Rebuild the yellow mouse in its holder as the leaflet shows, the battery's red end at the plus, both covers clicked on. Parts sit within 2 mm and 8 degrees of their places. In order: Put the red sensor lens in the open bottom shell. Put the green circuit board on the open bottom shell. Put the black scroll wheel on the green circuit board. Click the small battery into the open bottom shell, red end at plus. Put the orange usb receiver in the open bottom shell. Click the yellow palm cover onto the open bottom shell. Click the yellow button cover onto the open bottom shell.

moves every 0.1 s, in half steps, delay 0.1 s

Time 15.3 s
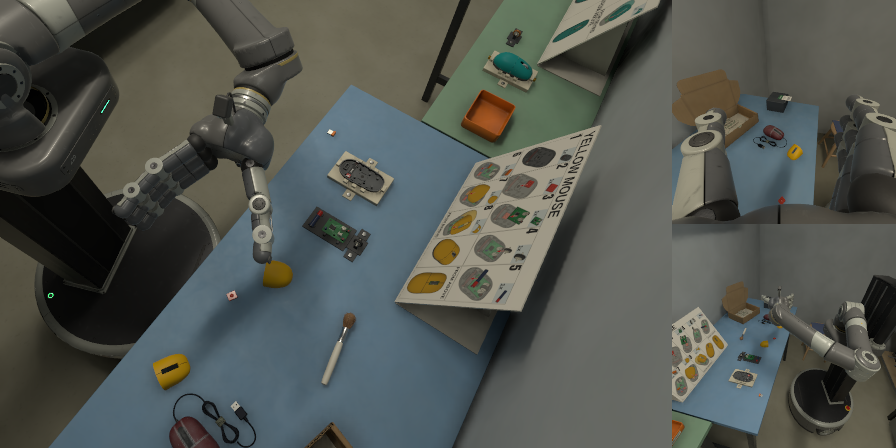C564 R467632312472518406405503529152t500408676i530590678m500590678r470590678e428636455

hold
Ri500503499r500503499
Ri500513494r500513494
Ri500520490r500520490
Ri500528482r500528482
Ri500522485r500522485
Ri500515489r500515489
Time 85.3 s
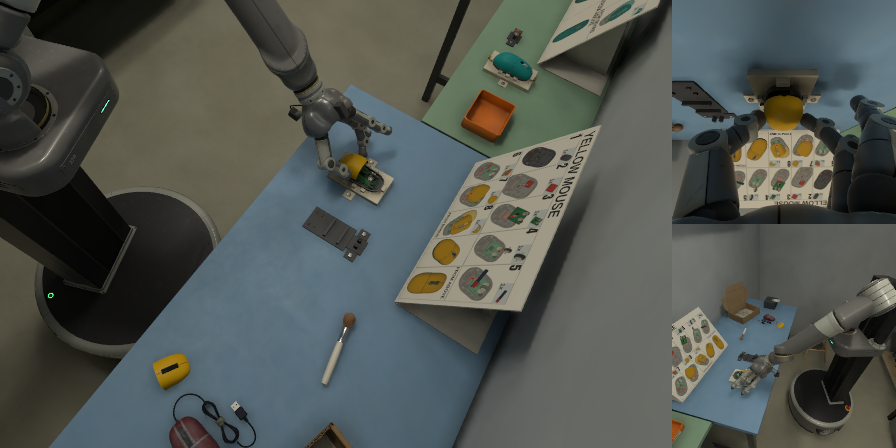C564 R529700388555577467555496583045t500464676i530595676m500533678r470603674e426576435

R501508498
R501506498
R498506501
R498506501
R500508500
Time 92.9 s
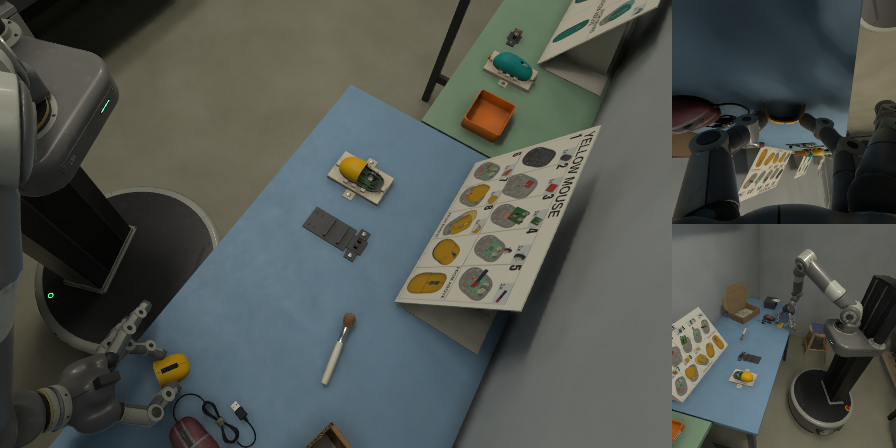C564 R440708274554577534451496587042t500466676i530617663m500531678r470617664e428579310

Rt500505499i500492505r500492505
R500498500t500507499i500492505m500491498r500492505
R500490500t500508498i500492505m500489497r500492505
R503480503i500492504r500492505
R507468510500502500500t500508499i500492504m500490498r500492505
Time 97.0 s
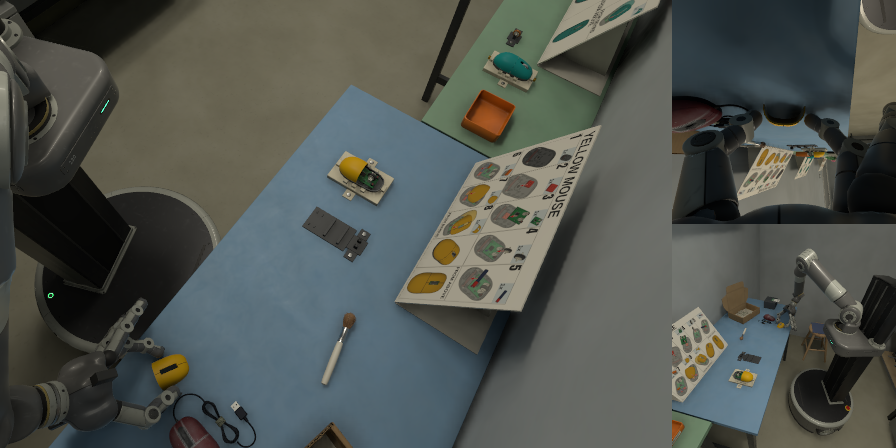C564 R440708274556577531452500588049t500462676i530624657m500534678r470625656e427579309

R500500500500498500500t500504499i500498501m500496499r500498502
Rt500504499i500493506m500493498r500493506
R500500500500500500500i500493506
Rt500506499i500492506m500491498r500492506
Ri500492506r500492506
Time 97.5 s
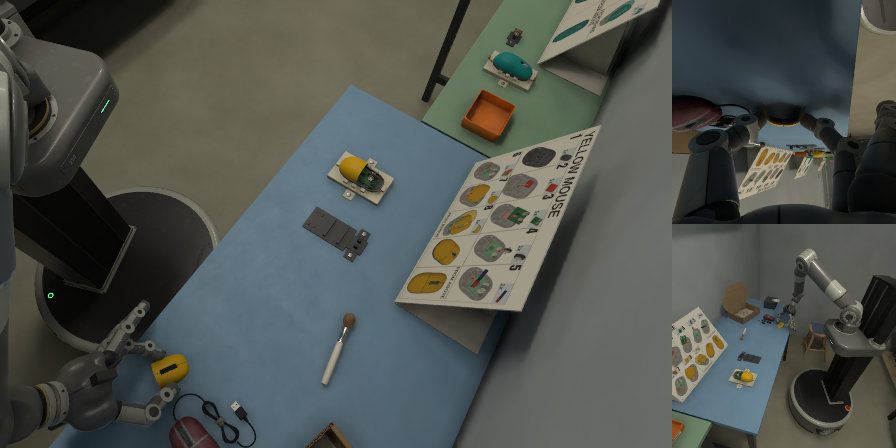C564 R440708274556577531451500587044t500464676i530617663m500532678r470618662e427579309

Ri500492506r500492506
Ri500492505r500492505
Rt500507499i500492505m500490498r500492505
R500492500t500508498i500492505m500487497r500492505
R501484502i500492505r500492505
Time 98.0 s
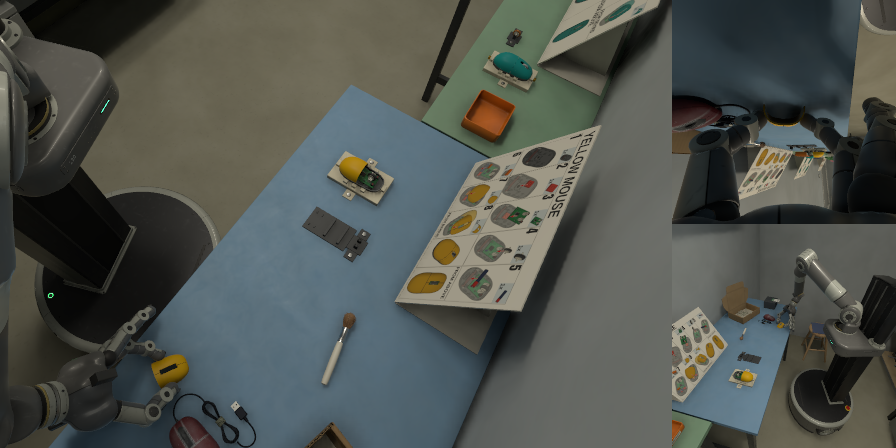C564 R440708274556577531451500587043t500465676i530606670m500532678r470607670e427579309

R507472509500502500500t500508498i500492504r500492505
R515460517501504502500i500494503r500493503
R533452536499510504500i500496502
R552450560500516506500i500496502r500497501e516436587
R568456578498520507500i500497501r500498501e515434604
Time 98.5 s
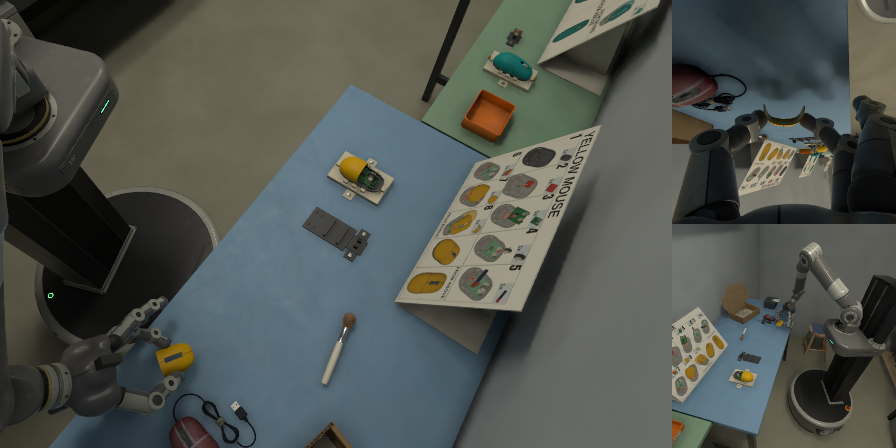C564 R447697282556578527458499591043t500465676i530597676m500531678r470597675e428566323

R576466586498522507500e506436609
R580474590500524506500e497442607
R580478590499524504500e488448603
R580482592499524504500e480454597
R580484592499526504500e476460590
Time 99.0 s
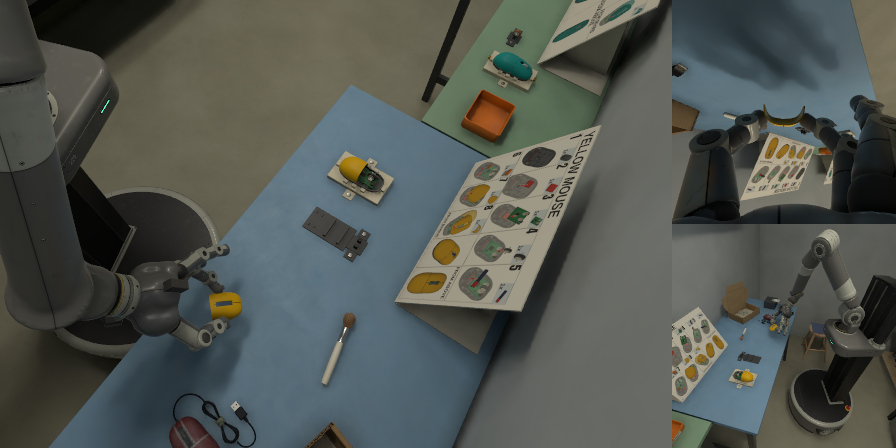C564 R468690306557582512480499598043t500465676i530594676m500531678r470595676e426551352

R582488591499526502500e475468582
R581492589498526501500e478476575
R580494592498526501500e482484569
R581494594498526501500e492490567
R582496591498526501500e503500570
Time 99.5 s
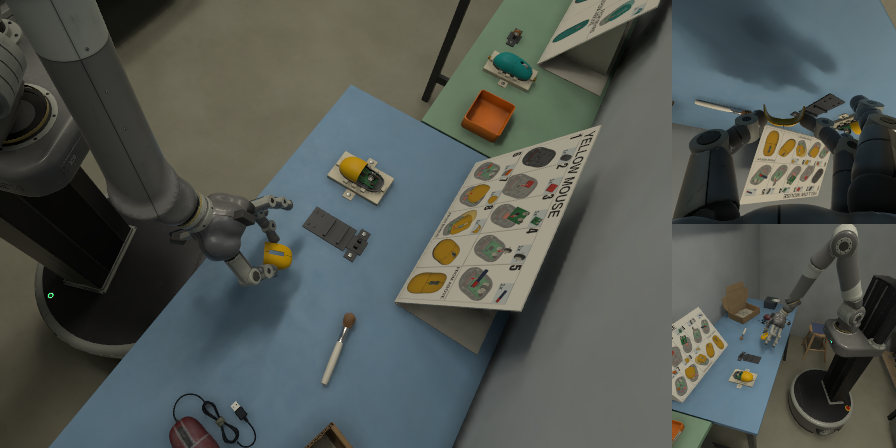C564 R491688331556583497506500600043t500465676i530595676m500531678r470595676e421545372

R582500591498526499500
R580502590497524497500
R579502588497524497500
R581506587498524494500
R582510591498524494500
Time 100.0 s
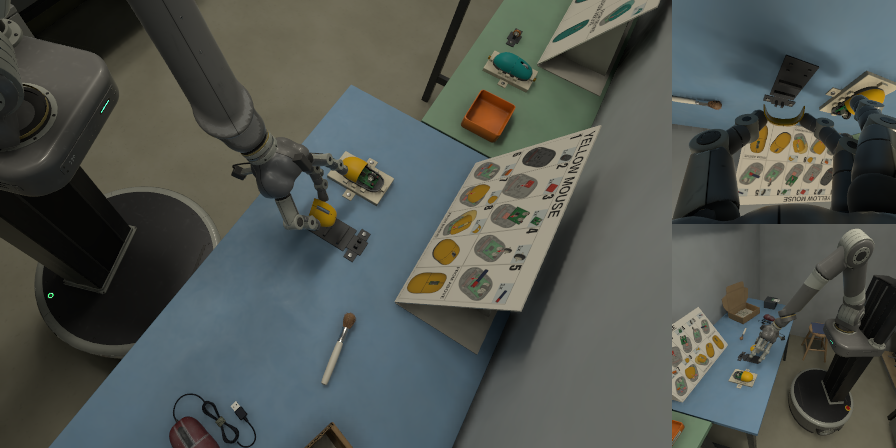C564 R512689355555582482530501595043t500465676i530595676m500531678r470595676e426551396

R584512591496526493500
R583516589496524493500
R578522584496522493500
R568526572498520492500
R550530552498514492500
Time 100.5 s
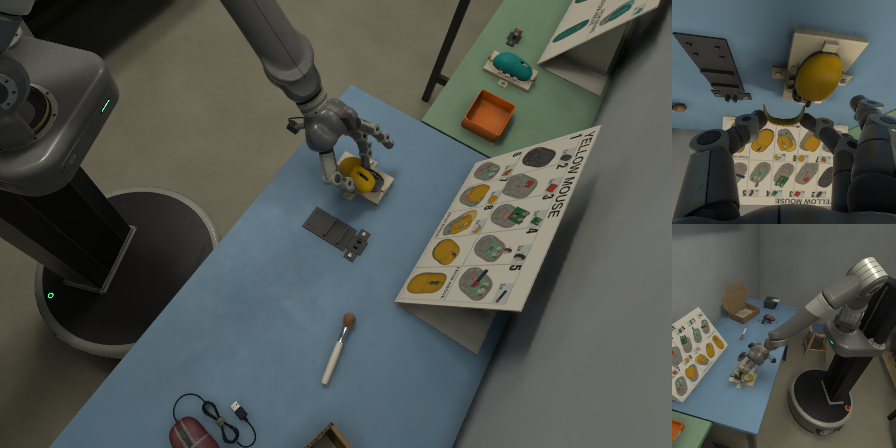C564 R533694378553578468551501586043t500465676i530595676m500531678r470595676e431569424

R529532529496508495500
R514526513
R505518503
hold
R499502498
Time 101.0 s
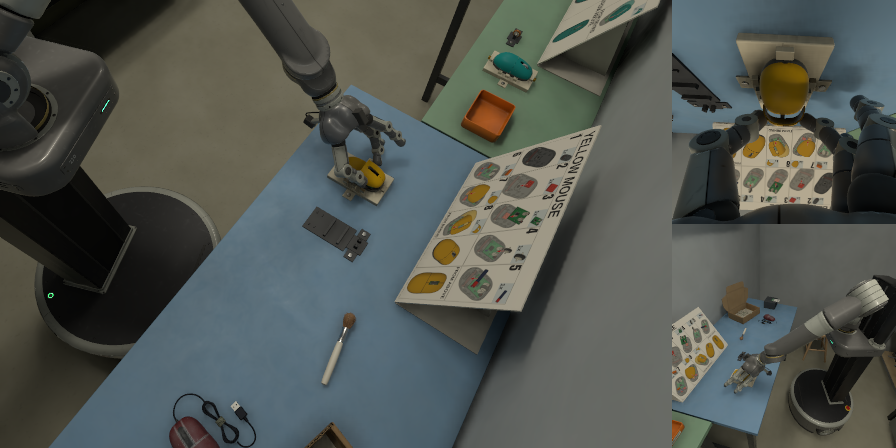C564 R537700383554577464554501584043t500465676i530595676m500532678r470595676e433578431

hold
hold
R501506498
R501512498500498500500
R499512498
R499508498
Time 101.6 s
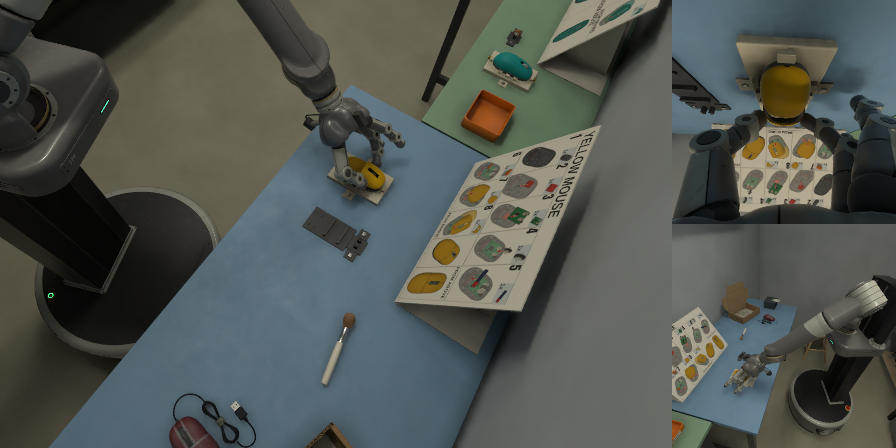C564 R538702382554577465554501584043t500465676i530595676m500532678r470595676e434579431

R500504500
R500504500
R500504500
R500504500
R500506500
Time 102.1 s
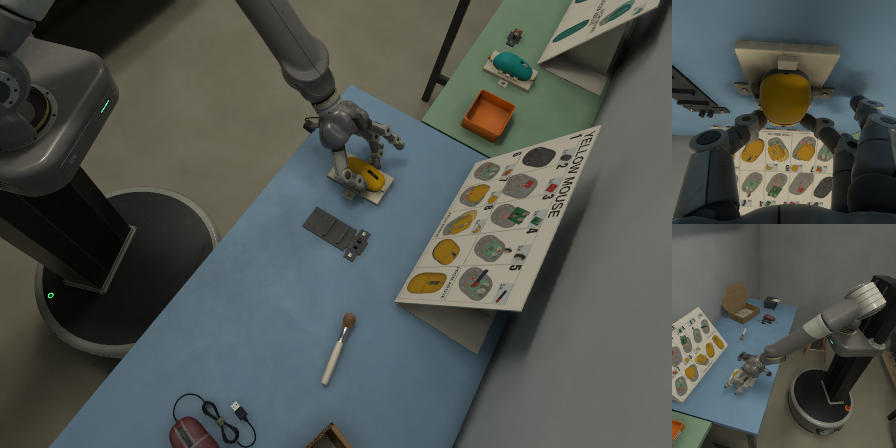C564 R537703382554576465554501584043t500465676i530595676m500532678r470595676e434580431

R500508500
R500510500
R500510500
R500510500500500500500
hold
